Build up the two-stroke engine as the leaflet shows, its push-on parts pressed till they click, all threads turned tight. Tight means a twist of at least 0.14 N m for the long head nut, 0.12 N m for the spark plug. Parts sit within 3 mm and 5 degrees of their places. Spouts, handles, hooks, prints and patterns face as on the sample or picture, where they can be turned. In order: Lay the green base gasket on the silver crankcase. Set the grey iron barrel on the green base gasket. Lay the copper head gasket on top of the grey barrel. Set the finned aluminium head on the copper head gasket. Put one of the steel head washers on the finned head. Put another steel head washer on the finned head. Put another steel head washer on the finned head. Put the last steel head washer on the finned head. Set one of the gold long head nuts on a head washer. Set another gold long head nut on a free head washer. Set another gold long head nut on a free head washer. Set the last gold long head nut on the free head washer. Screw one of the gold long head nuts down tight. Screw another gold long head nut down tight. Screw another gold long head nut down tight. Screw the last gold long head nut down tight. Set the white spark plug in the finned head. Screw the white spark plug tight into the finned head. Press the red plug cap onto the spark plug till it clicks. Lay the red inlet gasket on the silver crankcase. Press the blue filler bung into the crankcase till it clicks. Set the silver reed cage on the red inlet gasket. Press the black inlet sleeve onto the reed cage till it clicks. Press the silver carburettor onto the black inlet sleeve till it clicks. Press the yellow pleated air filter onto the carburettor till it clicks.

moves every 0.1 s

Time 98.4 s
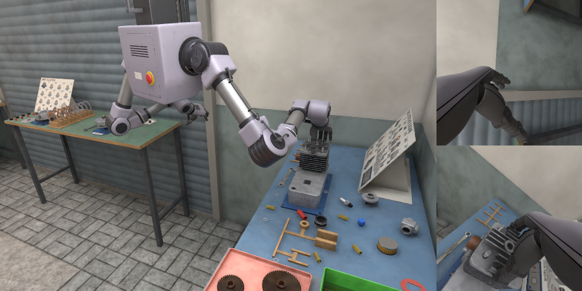C524 R597630523501600504545496589096t515490623i526605624m505602626r485596623l462596606e531590439 L463633630475574563411508455096t515512623i526395624m505394625r484394622l460398603e378606558

Ri499463504r498494501
Ri499463504r498494500
R501500500t501543500i499467504m500477499r498495500
Rt500520503i500486504m500489501r499498500
R500499500t500501500i500500501m500501500r500500501
R500499500t501500500i500500499r500501500l500501500
Rt500499500r500501500
Ri500499500m500501500r500502500l500501499
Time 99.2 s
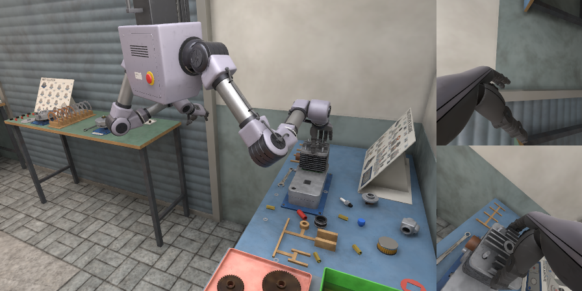C524 R597629523502600505545495589096t515485622i526607624m505604626r485597623l462595607e532590439 L463633630475574563411508455096t515512623i526395624m505394625r484394622l460398603e378606558

Rt500500501i500500499m500502499r500503500l500502499
Rt500499500i501506496m500506497r499507500l499506497
Rt500494497i502513491m500509495r499512496l498511494
R500500499t500492495i502515487m500511494r499513495l498510494
R500494500t500494495i501510491m500507496r499510495
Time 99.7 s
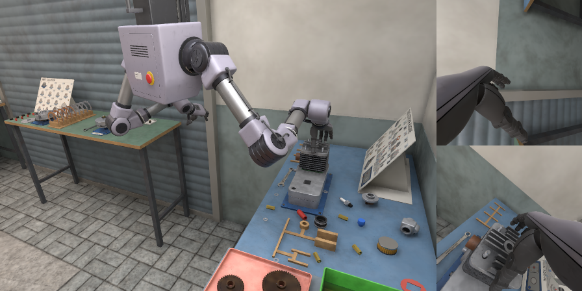C524 R597629523501600504545496589096t515477618i527619615m505615620r483611619l460603603e532590439 L463633630475574563411508455096t515512623i526395624m505394625r484394622l460398603e378606558

R500487500t500499499i500502499m500502499l499505497
R500482500i500497504
R500481500t500502501i499495505
R500487500t500502500i499495503l499504497
Ri500496502
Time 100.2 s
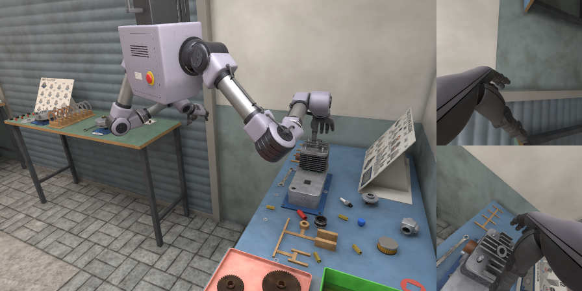C524 R597621523501600504545496589096t515479618i527616618m505615620r483615617l459608600e536584436 L463633630475574563411508455096t515512623i526395624m505394625r484394622l460398603e378606558

Ri500497502
Rl499503498
hold
Ri500499501m500494501r500499500
Rt500503502i499496503m500472500r502482503l501496503
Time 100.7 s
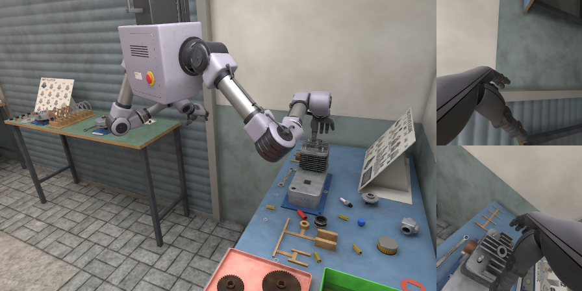C524 R597621523501600504545496589096t515479618i527614620m505611621r483614617l458611597e536584436 L463633630475574563411508455096t515512623i526395624m505394625r484394622l460398603e378606558

Rt500506504i499493504m500440480r504449494l508464510
Rt500508504i499492504m500438459r506431466l514434493
Rm500460456r504447449l513436463
Rm500487472r501477457l506465453
Rl501491471
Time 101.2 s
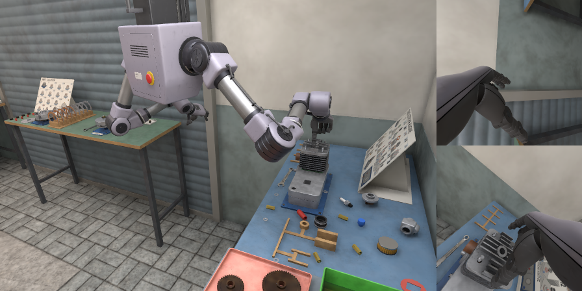C524 R597621523501600504545496589072t515488623i526606624m505544575r489540570l473537565e536584436 L463633630475574563411508455096t515512623i526395624m505394625r484394622l460398603e378606558

Ri500499500r500500493
R500499500t500507502i500498501r500500498l500500497
R500491500t500510501i500495501l500501497
R500481500t500513501i499493501
R501474500t500512498i499490500
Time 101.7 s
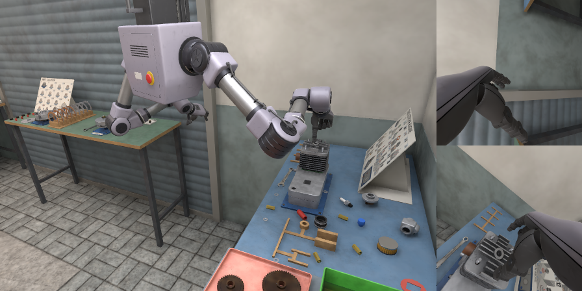C524 R597616523502600504545496589057t515500624i525598626m505544574r489540566l473538560e538580434 L463633630475574563411508455096t515512623i526395624m505394625r484394622l460398603e378606558

R500475500t500511493i499490500
R500483500t500511489i499490496
Rt500510486i499490491
Rt500510490i499490487
Rt500510495i499491488
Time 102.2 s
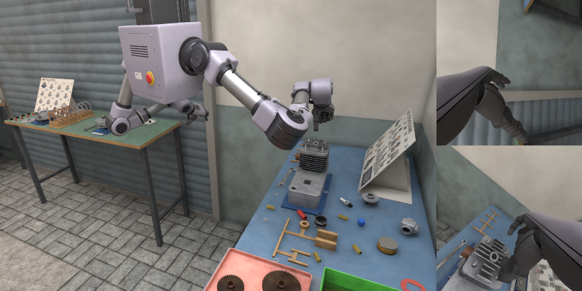C524 R597610523501600504545496589030t515517609i524580614m505544574r489540566l473538559e542572430 L463633630475574563411508455096t515512623i526395624m505394625r484394622l460398603e378606558

Rt500510499i499491493 B499500499
Rt500506500i499490497 B493502490
Ri499491499 B480507474
B467512457
B458516446
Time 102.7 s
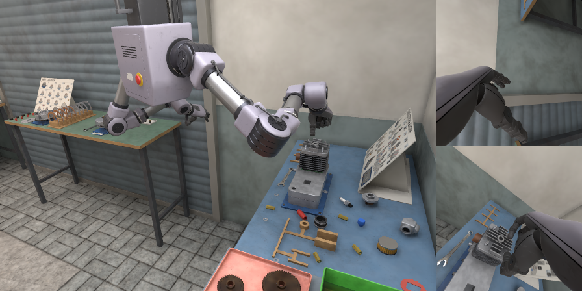C524 R587610505502600504553496585016t515525609i523568609m505544574r489540566l473538559e528572421 L464633624481574565407508464096t515512623i526395624m505394625r484394622l460398603e374606559

B457516445
Rt500498499i500498499 B463513453
Rt501507497i499490496m500500498r500500498l500500498 B476508468
Rt500500499i500500501m500499500r500501500l500499500 B491503487
Rt500502500i500499500m500499500r500501500l500500501
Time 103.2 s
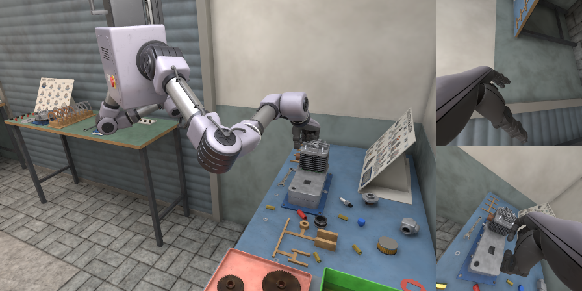C524 R570610482502600504563495577011t516527607i522563608m505543574r489540565l473537559e496572403 L462633615489574567403508475096t515512623i526395624m505394625r484394622l460398603e364606563

Rt499498501i500506502m500500501r500500501l500500501
Rt500499501
hold
hold
R500502501500499500500
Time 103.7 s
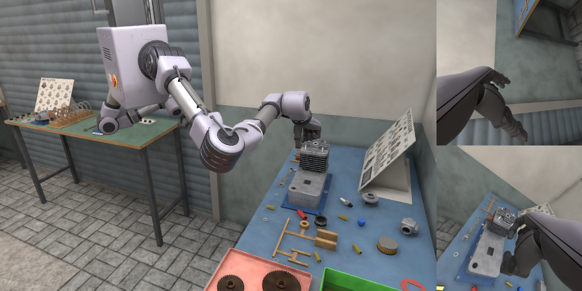C524 R571610483502600504563496577015t516526608i523567609m505543574r489540566l473537560e497572404 L463633616489574567403508475096t515512623i526395624m505394625r484394622l460398603e364606564

R495514505500495500500
R491527509500491500500
R488538513500488500500
R486543514500486500500
R485547515500484500500
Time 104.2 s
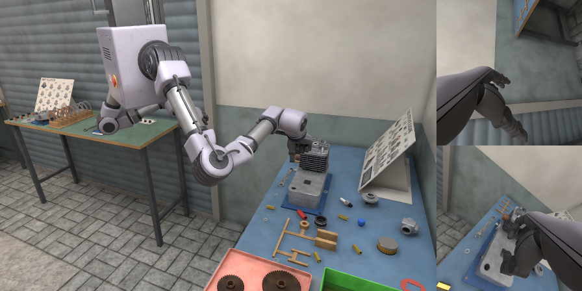C524 R565628488501600504546496589015t516526608i523567609m505543574r489540566l473537560e490589415 L462633616489574567403508475096t515512623i526395624m505394625r484394622l460398603e364606563

R485547515500484500500
R485548516500484500500
R485549516500484500500
R487545514500486500500
R488543512500487500500
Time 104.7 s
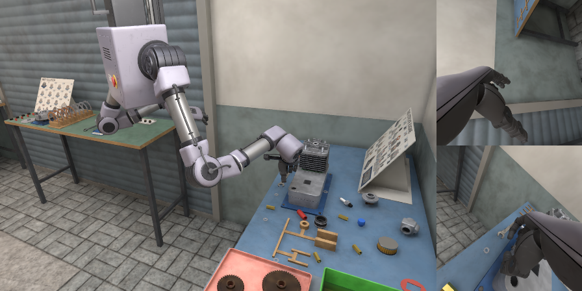C524 R557654496500600505519495598015t516526608i523567609m505543574r489540566l473537560e483605434 L462633616489574567403508475096t515512623i526395624m505394625r484394622l460398603e364606563

R490539510500489500500
R491534509500491500500
R494529506499494500500
R496523503500496499500
R499512501500498499500
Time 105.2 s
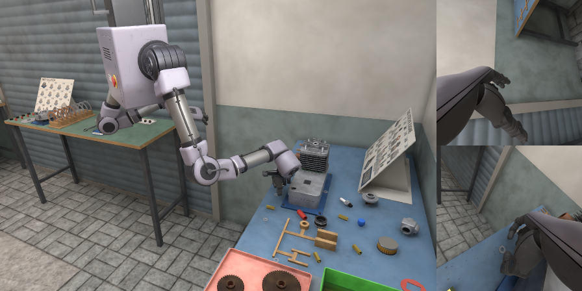C524 R553670500499600505506495600015t516526608i523567609m505543574r489540566l473537560e481609445 L462633616489574567403508475096t515512623i526395624m505394625r484394622l460398603e364606563

hold
R500500500
hold
hold
hold
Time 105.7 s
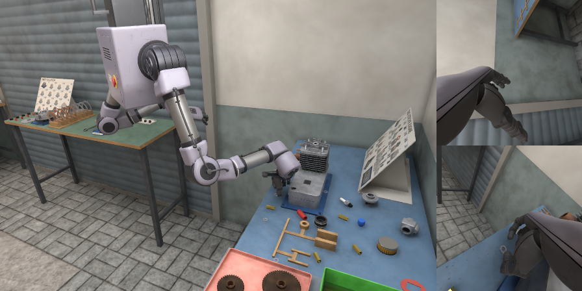C524 R553670500500600505506496600015t516526608i523567609m505543574r489540566l473537560e481610446 L462633616489574567403508475096t515512623i526395624m505394625r484394622l460398603e364606564

R501506500
R500512500500500501500
R500512501
R500509501
R500505500
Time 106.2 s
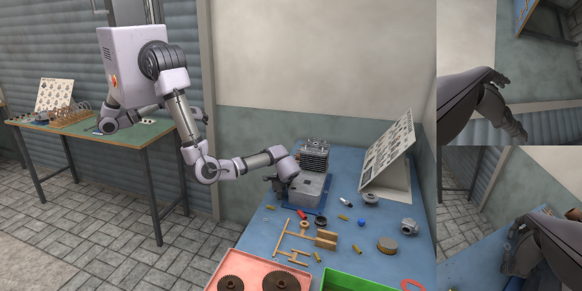C524 R553675500499600505506496600015t516526608i523567609m505543574r489540566l473537560e481610448 L462633616489574567403508475096t515512623i526395624m505394625r484394622l460398603e364606564

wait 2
Rt500501500i500499500
Rt500505500i500495500
hold
Ri500495500
Ri500495500
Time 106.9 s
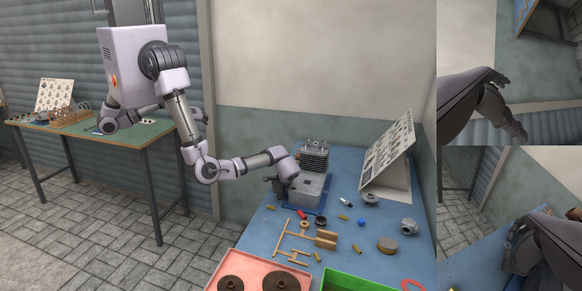C524 R553675500499600504506496600008t516530608i522563609m505543574r489540566l473537560e481610448 L463633616489574567403508475096t515512623i526395624m505394625r484394622l460398603e364606564

Rt500501501i500495500
Rt500502501i500495500
Rt500503501i500495500
Rt500501500i500498500
Rt500501499i500498498m500500499r500500499
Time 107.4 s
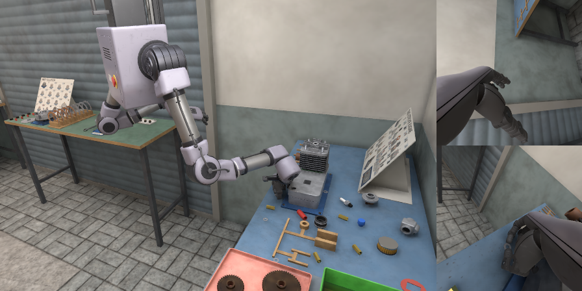C524 R553675500499600504506496600004t516531608i522557610m505543574r489540566l473537560e481610448 L463633616489574567403508475096t515512623i526395624m505394625r484394622l460398603e364606564

Rt500504498i500496497m500500497r500500497l500500498
hold
R500500500t500506498i499494497m500500497r500500497l500500497
Rm500500497r500500497
Rm500500497l500500498
Rm500500497r500500497l500500498
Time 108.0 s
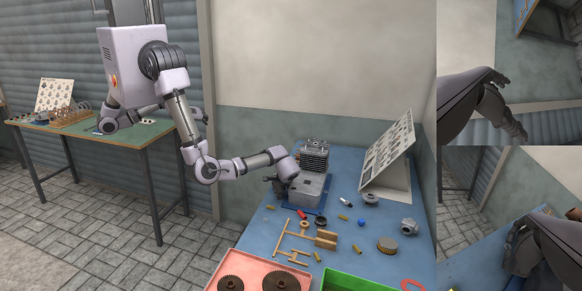C524 R553675500499600504506496600004t515531608i522557610m505544569r489540561l473537556e481610448 L462633616489574567403508475096t515512623i526395624m505394625r484394622l460398603e364606564

hold
R500499500m500500497r500501497l500500498
R500493500
R501485501m500500497r500501498l500501498
R503477502
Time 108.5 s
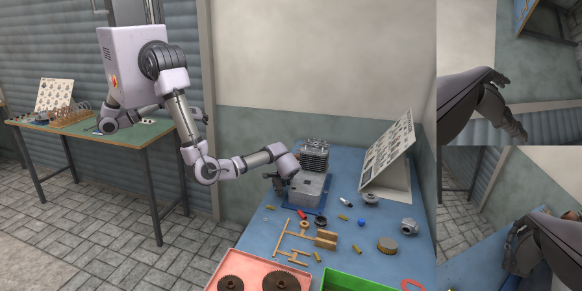C524 R553671500499600504506496600004t515531608i522557610m505544565r488541557l473538553e481610447 L462633616489574567403508475096t515512623i526395624m505394625r484394622l460398603e364606564

R505472503t501506498m500501498r500501498l500501498
R510466505
R514462508
R516458510m500501499r500501500l500501499
R517455510
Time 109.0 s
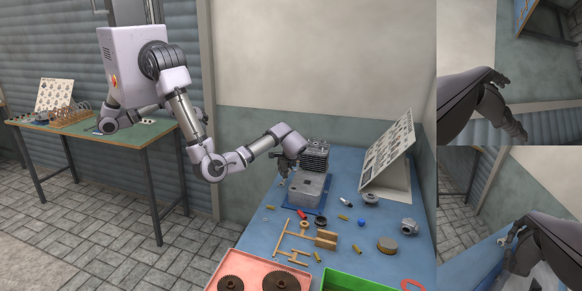C524 R560650504499600504506496600005t515531608i522557610m505545563r488543556l472539551e487607446 L462633616489574567403508475096t515512623i526395624m505394625r484394622l460398603e364606564

R519454511
R521456512
R525459514
R527462516
R529466518
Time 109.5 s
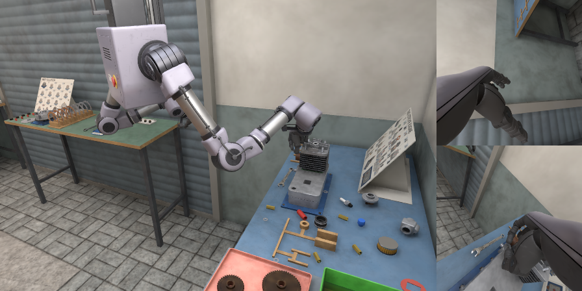C524 R573628512499600504506496600005t515531608i522557610m505545563r488543556l472540551e502602454 L462633616489574567403508475096t515512623i526395624m505394625r484394622l460398603e364606563

R529472517
R528481516
R525490515500500499500
R518502511
R512511507
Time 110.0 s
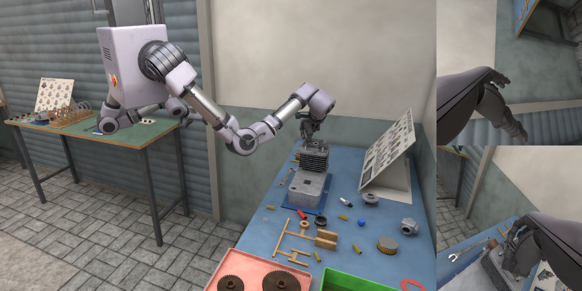C524 R586622520499600505505495600005t515531608i522557610m505545563r488543556l472540551e514596468 L463633616489574567403508475096t515512623i526395624m505394625r484394622l460398603e364606563

R505510503
hold
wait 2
R500500500
hold
R500502500499500500500
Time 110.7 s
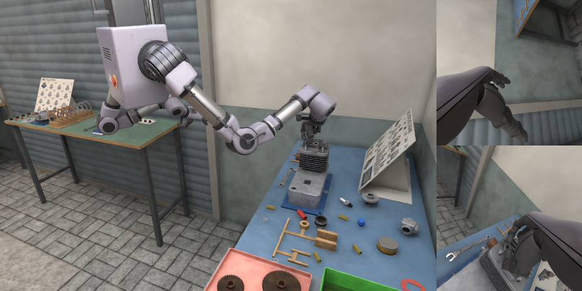C524 R586624520499600504506496600005t515531608i522557610m505545563r488543556l472540551e514595469 L462633616489574567403508475096t515512623i526395624m505394625r484394622l460398603e364606564

R500503500499500501500
R500504500499500501500
R500504500498500501500
R499504500498500501500
R499504500498500501500
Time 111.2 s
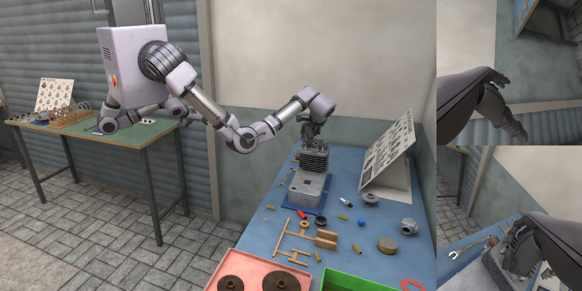C524 R586626520498600502506498600005t515531608i522557610m505545563r488543556l472540551e514595471 L462633616489574567403508475096t515512623i526395624m505394625r484394622l460398603e364606564

R500504500
R500504500
R500505500
R500506500
hold
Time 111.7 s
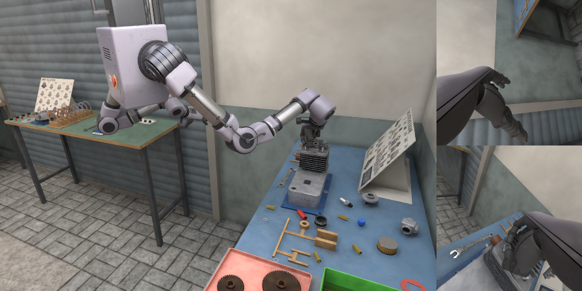C524 R586628520497600501506499600005t515531608i522557610m505545563r488543556l472540551e514596472 L462633616489574567403508475096t515512623i526395624m505394625r484394622l460398603e364606564

hold
Rt502506498l500501500
hold
Rt502505498i500496498
Rt500502499i500499499
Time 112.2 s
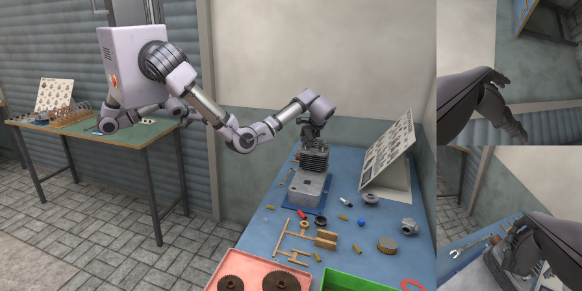C524 R586629520497600501506499600005t516531609i522557610m505545563r488543556l472540551e514596472 L463633616489574567403508475096t515512623i526395624m505394625r484394622l460398603e364606564

R500499500t499500500i500501500l500499500
Rt499499500
Rt500498500i500501500
Rt500497500i500503500m500500501r500499501l500500501
Rt501496500i501507500m500499505r500498504l500499504
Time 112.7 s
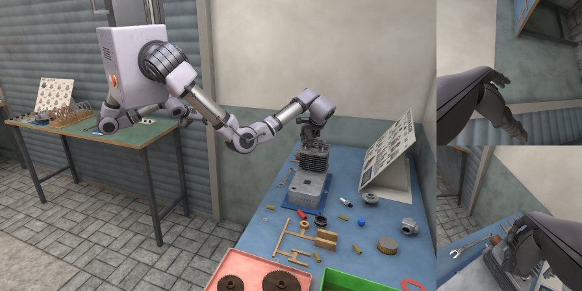C524 R586628520497600501506499600008t515529609i522559609m505545563r488542556l472540551e514596472 L462633616489574567403508475096t515512623i526395624m505394625r484394622l460398603e364606564

Rt500498500m500498507r500499505l501498505
Rt501500500m500498508r500499505l501498505
Rt500501500r500499505l500499504
Rm500500503
hold
